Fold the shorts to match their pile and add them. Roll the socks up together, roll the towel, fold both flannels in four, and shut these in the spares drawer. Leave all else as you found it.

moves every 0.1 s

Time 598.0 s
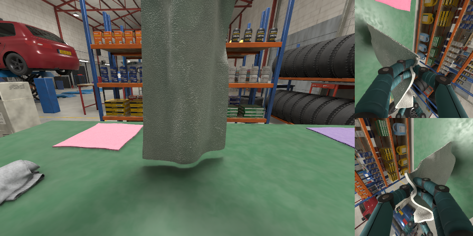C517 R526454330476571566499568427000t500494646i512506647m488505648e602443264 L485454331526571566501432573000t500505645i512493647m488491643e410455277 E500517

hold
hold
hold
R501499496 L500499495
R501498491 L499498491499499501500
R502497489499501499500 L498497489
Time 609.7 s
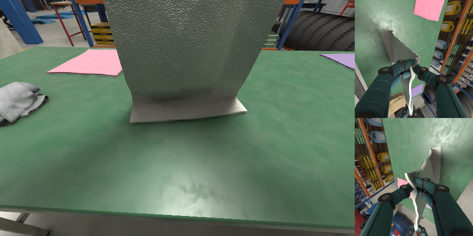C543 R531461304483584551499552415000t500494646i512506647m488505648e611434259 L480461304518584551502448586000t500505645i512493648m488491643e399439272 E500543

R500472491502499501500 L500473491502501498500
R500473491502500501500 L500473491
R500474492502500502500 L500474492502500499500
R500475493 L500475493502500499500
R500477493501499501500 L500477493502501499500
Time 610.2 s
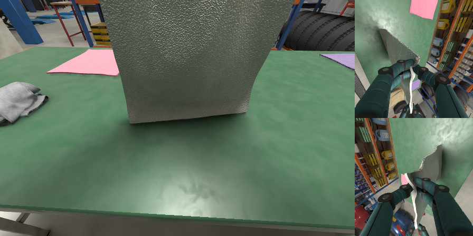C543 R531447299480582554499555416000t500494646i512506647m488505648e610428257 L480447300521582553501445584000t500505645i512493647m488491643e400432270 E500543

R500479494502499501500 L500479493502501499500
R500483495e501491494 L500482495
R500489497 L500490497
hold
R500500500
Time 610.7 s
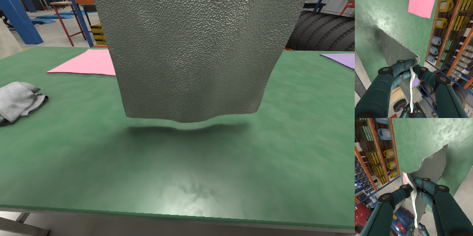C543 R531441297479581555499556417000t500494646i512506647m488505648e610424255 L480441298522581555501444583000t500505645i512493647m488491643e401428269 E500543

hold
hold
B498500500
B490500500
B477500500
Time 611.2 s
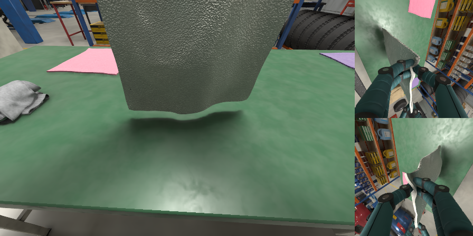C543 R531441297479581555499556417000t500494646i512506647m488505648e610424255 L480441298522581554501444583000t500505645i512493647m488491643e401428269 E500543

R500499496501500500500 B463500500
L500497493 B451500499
B444500499
B441500499
B443501499
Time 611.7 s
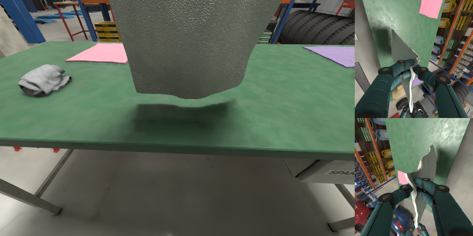C543 R531441297479581555499557418000t500494646i512506647m488505648e610424258 L480441298522581555501444583000t500505645i512493647m488491643e401428272 E500543

B448501500
B456500500
B467500500
B481500499
hold
